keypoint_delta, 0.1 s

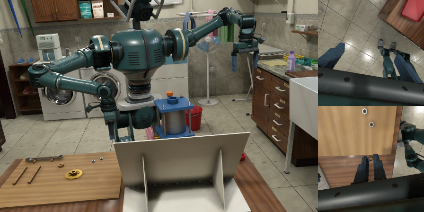R -240 519 1142, 0 100 0, -25 0 97, 12. L 395 295 1353, 0 100 0, -92 0 -39, 110. Base. Camera 1463, -2 33 95, 100 6 0

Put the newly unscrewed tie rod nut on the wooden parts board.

R484545507493500512505500490 L500500500 B500500500
